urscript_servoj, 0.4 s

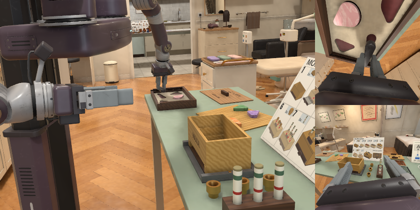R joints 102 69 14 115 -129 -75 159, 201 -337 280, 87 49 -7, 49 -86 13, 94. L joints 74 68 47 33 -36 21 72, 156 692 64, -13 31 -94, -91 -41 -1, 21. Torso joints 878. Base. Camera 361 -947 430, -13 95 -27, 99 12 -5
servoj([1.7715, 1.2064, 0.2364, 2.0008, -2.2447, -1.3070, 2.7749]) # right
rq_move(0) # right
servoj([1.2897, 1.1811, 0.8161, 0.5738, -0.6229, 0.3664, 1.2642]) # left
rq_move(199) # left
set_torso([0.878])
set_base([0.000, 0.000, 0.0000])

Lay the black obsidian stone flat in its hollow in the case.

servoj([1.2898, 1.1897, 0.8172, 0.5655, -0.6304, 0.3658, 1.2711]) # left
rq_move(255) # left
set_base([0.000, 0.000, 0.0001])
